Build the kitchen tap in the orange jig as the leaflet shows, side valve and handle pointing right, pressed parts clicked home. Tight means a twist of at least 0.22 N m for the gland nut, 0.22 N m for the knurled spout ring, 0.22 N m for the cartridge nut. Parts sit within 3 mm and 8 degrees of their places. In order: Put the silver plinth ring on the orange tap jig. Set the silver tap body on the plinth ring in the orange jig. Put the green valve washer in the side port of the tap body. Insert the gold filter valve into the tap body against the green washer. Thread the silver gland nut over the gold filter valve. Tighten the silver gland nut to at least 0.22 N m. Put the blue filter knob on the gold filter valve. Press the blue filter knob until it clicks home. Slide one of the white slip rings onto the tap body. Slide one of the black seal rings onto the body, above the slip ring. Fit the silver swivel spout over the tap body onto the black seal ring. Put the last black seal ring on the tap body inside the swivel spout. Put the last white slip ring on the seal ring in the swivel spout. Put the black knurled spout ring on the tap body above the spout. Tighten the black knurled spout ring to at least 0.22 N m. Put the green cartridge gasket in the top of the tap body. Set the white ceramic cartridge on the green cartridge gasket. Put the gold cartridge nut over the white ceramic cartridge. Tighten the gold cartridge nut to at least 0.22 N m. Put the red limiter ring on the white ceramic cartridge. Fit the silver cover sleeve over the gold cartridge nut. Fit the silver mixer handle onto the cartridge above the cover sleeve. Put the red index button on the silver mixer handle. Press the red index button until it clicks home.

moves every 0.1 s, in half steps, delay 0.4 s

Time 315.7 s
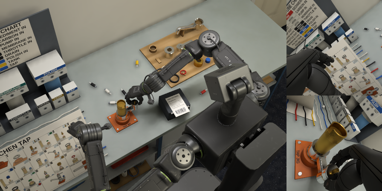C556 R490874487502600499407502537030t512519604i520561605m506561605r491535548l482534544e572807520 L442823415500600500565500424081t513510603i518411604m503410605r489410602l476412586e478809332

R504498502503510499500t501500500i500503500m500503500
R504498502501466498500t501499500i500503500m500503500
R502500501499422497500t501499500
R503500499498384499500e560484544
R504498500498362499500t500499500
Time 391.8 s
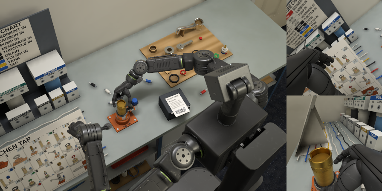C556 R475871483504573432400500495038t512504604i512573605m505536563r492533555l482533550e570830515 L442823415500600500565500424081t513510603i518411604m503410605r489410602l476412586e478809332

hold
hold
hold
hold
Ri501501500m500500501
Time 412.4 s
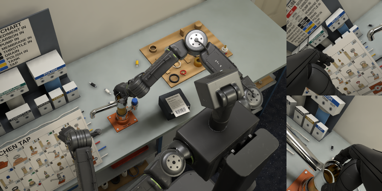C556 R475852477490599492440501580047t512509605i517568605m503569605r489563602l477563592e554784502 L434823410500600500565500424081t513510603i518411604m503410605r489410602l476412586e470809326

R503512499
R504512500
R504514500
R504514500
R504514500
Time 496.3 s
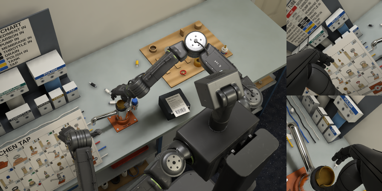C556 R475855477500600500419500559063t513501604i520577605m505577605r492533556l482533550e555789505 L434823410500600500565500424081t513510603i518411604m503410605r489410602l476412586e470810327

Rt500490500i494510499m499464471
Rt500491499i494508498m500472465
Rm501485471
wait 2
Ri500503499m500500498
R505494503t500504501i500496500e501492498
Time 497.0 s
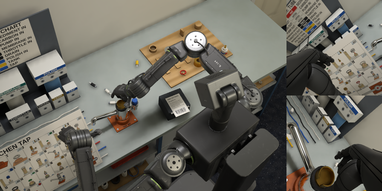C556 R475855477500600500419500559060t512491604i513587604m504539573r492533556l482533550e555789505 L434823410500600500565500424081t513510603i518411604m503410605r489410602l476412586e470810327

R511482510t500509501i500490500m500500499e510484503
R521472524500498500500t500513501i500489500
R542470549500494500500t500513500i500493499
R564476576500490500500t500511500i500492500
R590488605500488500500t500505500i500496500e614494570
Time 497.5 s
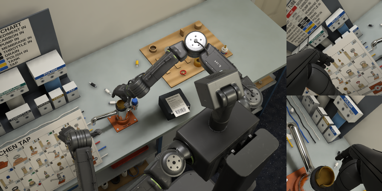C556 R475855477500600500419500559055t513492604i512582606m505537563r492533556l482533550e555788505 L434823410500600500565500424081t513510603i518411604m503410605r489410602l476412586e470810327

R608498621500486500500t500505500i500496500e638500573
R621508628500484500500t500505500i500496500l500500499e654508568
R628514627500484500500t500499500i500499500e664516558
R633518625500482500500t500501500i500498500e669520542
R636522624498482499500i500501500e671524527
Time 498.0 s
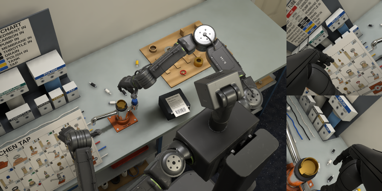C556 R485851490500600500416500554032t513508605i512569606m505536563r492533556l482533550e572786515 L434823410500600500565500424081t513510603i518411604m503410605r489410602l476412586e470809327

R638526621498480499500t500501500e669528513
R639528619500480500500l500500501e660534499
R642530618500480500500e653534487
R643532615501480498500
R645534611501480498500
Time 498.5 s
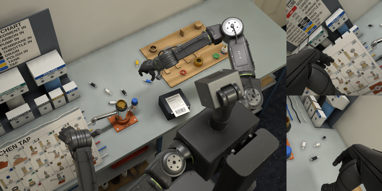C556 R510854515500600500410500544029t513511605i512567606m505536563r492533556l482533550e605790524 L434823410500600500565500424081t513510603i518411604m503410605r489410602l476412586e470810326

R645534607501478498500
R648536606500478500500
R650538602502478501500
R652542599502480501500
R654544595503480499500
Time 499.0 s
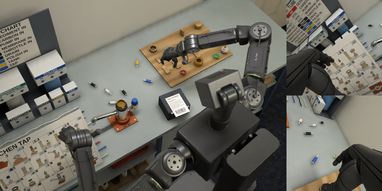C556 R537860538500600499405500532029t513511605i512568606m505536563r492533556l482533550e633798520 L434823410500600500565500424081t513510603i518411604m503410605r489410602l476412586e470810326

R654546593503480499500
R655548589501480498500
R653552583501482498500
R646554575502484501500
R628556562502486501500
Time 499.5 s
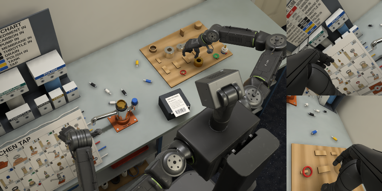C556 R566868558500600499402500518029t513511605i512568606m505536563r492533556l482533550e648806513 L434823410500600500565500424081t513510603i518411604m503410605r489410602l476412586e470810327

R602556546503488499500
R569552529
R539544516
R519528507
hold
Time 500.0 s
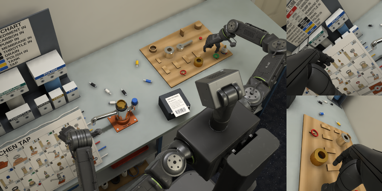C556 R594879573499600499400499507029t513511605i512568606m505536563r492533556l482533550e648810513 L434823410500600500565500424081t513510603i518411604m503410605r489410602l476412586e470810327

hold
R501500498500498500500
hold
hold
hold
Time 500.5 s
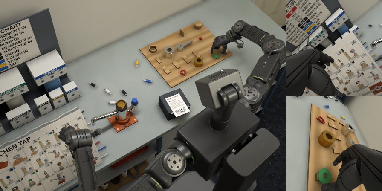C556 R601886577500600500400500505029t513511605i512568606m505536563r492533556l482533550e646813514 L434823410500600500565500424081t513510603i518411604m503410605r489410602l476412586e470810327

R496510498
R495522497
R495530497
R496530498t500503500i500497500
R499524497t500505500i500495500
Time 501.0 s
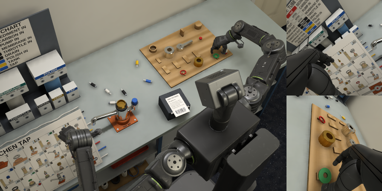C556 R601886576500600500400500504029t513511605i512568606m505536563r492533556l482533550e645813514 L434823410500600500565500424081t513510603i518411604m503410605r489410602l476412586e470810327

R501514498t500505500i500495500
Rt500505500i500494500
Rt500504500i500494500
Rt500504500i500493500
Rt500502499i500496499
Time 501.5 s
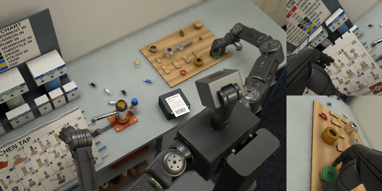C556 R600892576500600500400500504023t513515605i512564606m505536563r492533556l482533550e643815516 L434823410500600500565500424081t513510603i518411604m503410605r489410602l476412586e470810327

Rt500506498i501493498m500500498r500500498l500500498
Rm500500497
Rt501508499r500500497l501500498
Rm500500497l501500498
Rr500500498
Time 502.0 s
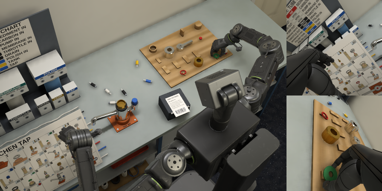C556 R600892576500600500400500504019t513516604i512559605m505536562r492533555l482533550e643815516 L434823410500600500565500424081t513510603i518411604m503410605r489410602l476412586e470810327

hold
Rt500506499m500500498r500501498l500501498
hold
hold
hold
R499498497t501507499r500501499
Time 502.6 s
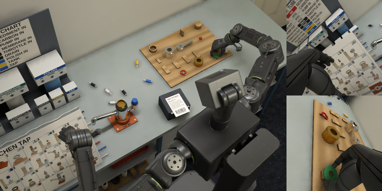C556 R600892576500600500400500504018t513517604i513559605m505537557r492534551l482533546e643815516 L434823410500600500565500424081t513510603i518411604m503410605r489410602l476412586e470810327

R497498496
hold
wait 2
R497484496
R489466494500498500500
R466446483500492500500
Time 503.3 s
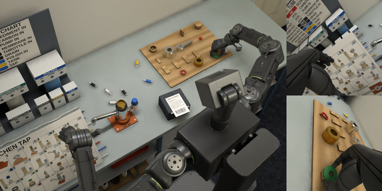C556 R600892576500600500400500504018t513517604i513559605m505537556r492535550l482534545e643815515 L434823410500600500565500424081t513510603i518411604m503410605r489410602l476412586e470810327

R437436470500486500500
R404430450500480500500
R377428437500476500500
R360430423500472500500e482476513
R353434415500470500500e469476520
R351440410499468502500e451476524
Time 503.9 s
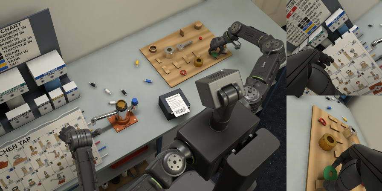C556 R594884573500600500400500499018t513517604i513559605m505537556r492535550l482534545e645812514 L434823410500600500565500424081t513510603i518411604m503410605r489410602l476412586e470810327

R351444405499466502500e442478529
R351448401499464502500e429478533
R353450397499464502500e420476533
R353452393499464502500e409472532
R356454390499462502500e399470529
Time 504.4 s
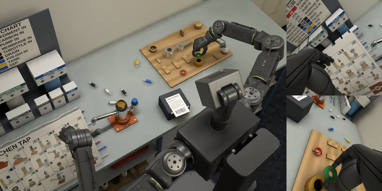C556 R567872559501600500402501480018t513517604i513559605m505537556r492535550l482534545e639807518 L434823410500600500565500424081t513510603i518411604m503410605r489410602l476412586e470809327

R358458386500462500500
R359458385500462500500
R361460381499462502500
R363462377499462502500e369480505
R367466375499464502500e361480496
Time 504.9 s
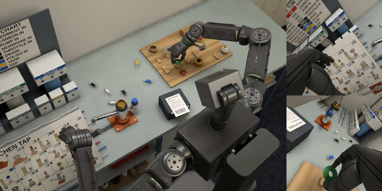C556 R537862539500600500410500457018t513517604i513559605m505537556r492535550l482534545e622802524 L434823410500600500565500424081t513510603i518411604m503410605r489410602l476412586e470810327

R367466373499464502500e357482485
R371470370499466502500e354486474
R373472367499468502500e353492462
R376478366499470502500e357496451
R382484367499472502500e359504441
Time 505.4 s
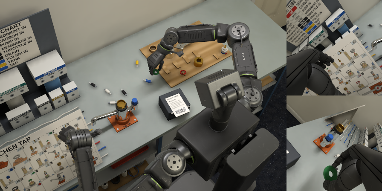C556 R510855516501600500424501435018t513517604i513559605m505537556r492535550l482534545e595798525 L434823410500600500565500424081t513510603i518411604m503410605r489410602l476412586e470809326

R397496377499474502500e375512438
R414506392501480503500e392518440
R442520421501486503500e423522453
R465528450501490503500e453524469
R485524477e477514484
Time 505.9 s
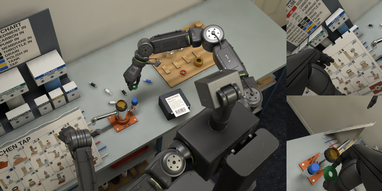C556 R485851490501600500439501421018t513517604i513559605m505537556r492535550l482534545e567797516 L434823410500600500565500424081t513510603i518411604m503410605r489410602l476412586e470810326

Re490510493
R501504498499500502500
hold
hold
hold
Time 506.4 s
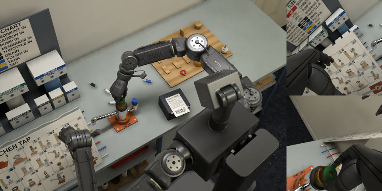C556 R475854477501600500447501415018t513517604i513559605m505537556r492535550l482534545e557800510 L434823410500600500565500424081t513510603i518411604m503410605r489410602l476412586e470809327

hold
hold
R506500501
hold
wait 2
R502498501
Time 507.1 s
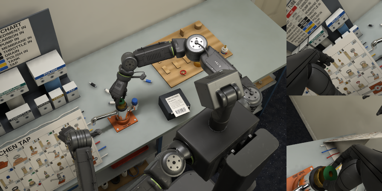C556 R475855477500600500447500415018t513517604i513559605m505537556r492535550l482534545e557800510 L434823410500600500565500424081t513510603i518411604m503410605r489410602l476412586e470810327

hold
hold
R503498499
hold
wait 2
R504502500
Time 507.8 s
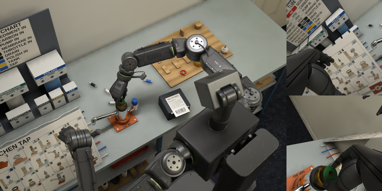C556 R475855477500600500447500415018t513517604i513559605m505537556r492535550l482534545e558800510 L434823410500600500565500424081t513510603i518411604m503410605r489410602l476412586e470810327

R505506498
R505510498
R504510497
R504508497
hold
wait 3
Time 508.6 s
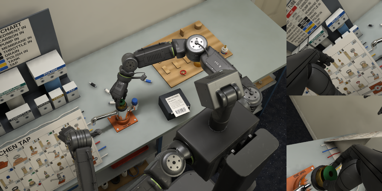C556 R475856477500600500447500415018t513517604i513559605m505537556r492535550l482534545e558801510 L434823410500600500565500424081t513510603i518411604m503410605r489410602l476412586e470810327

Rt500503500i500497500
Rt501500500i500499500
Rt500499500i500501500
Rt500498500i500502500
Rt500498500i500502500
Rt500497500i500503500
Rt500496500i500505500m500500502r500500502l500500501
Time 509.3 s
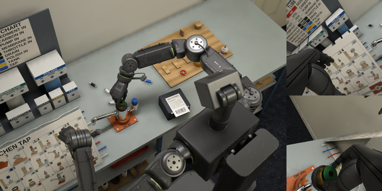C556 R475857477500600500447500415020t513516605i512560606m505537556r492535550l482534545e558801510 L434823410500600500565500424081t513510603i518411604m503410605r489410602l476412586e470810327

Rt500497500m500500504r500500503
Rm500500505l500500501
Rl500500501
Rm500500502r499500502l500500501
Rl500500501
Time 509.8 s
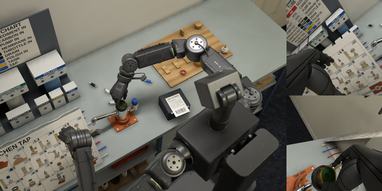C556 R475857477500600500447500415025t513513604i512564606m505536557r492535550l482534546e558801510 L434823410500600500565500424081t513510603i518411604m503410605r489410602l476412586e470810327

R502496501l500500501
Rl500500501
R503494499r500499501l500500501
R504490500l500500501
R504488500
hold
